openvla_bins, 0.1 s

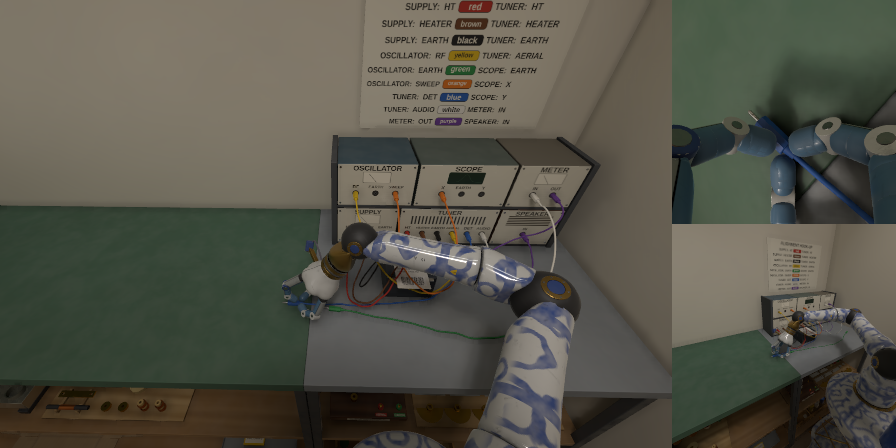R -93 193 740, -56 64 53, 83 45 34, 12, tips 0 -15 132, 12 6 133, -12 6 133. Base. Head 1 39. Camera 622, 0 -78 -63

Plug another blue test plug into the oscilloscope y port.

128 128 128 128 128 128 12 128 128 128 127 128 128 129 128 128 128 128 128 128 128
